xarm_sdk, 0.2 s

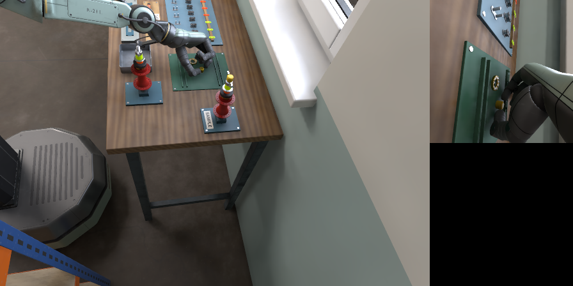R 720 0 791, 44 -57 -69, 79 61 0, 12, tips 22 34 129, 23 78 131, 8 53 89, -13 49 79. Base. Camera 499 -666 1467, 23 48 -85, 96 -24 13
arm.set_servo_cartesian([719.6, 0.2, 790.8, -179.7, 46.1, 128.1])
arm.set_gripper_position(92)
arm.move_thumb(21.9, 33.9, 128.8)
arm.move_index(23.2, 78.3, 130.9)
arm.move_middle(8.3, 52.6, 88.9)
arm.move_ring(-13.2, 48.5, 79.2)
base.move(0.0, 0.0, 0.0)

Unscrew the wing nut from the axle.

arm.set_servo_cartesian([719.6, 0.2, 795.8, -179.7, 46.1, 128.1])
arm.set_gripper_position(99)
arm.move_thumb(22.0, 32.6, 128.8)
arm.move_index(22.7, 80.3, 130.9)
arm.move_middle(8.3, 52.7, 89.5)
arm.move_ring(-13.3, 48.5, 79.5)
base.move(-0.2, 0.0, 0.0)
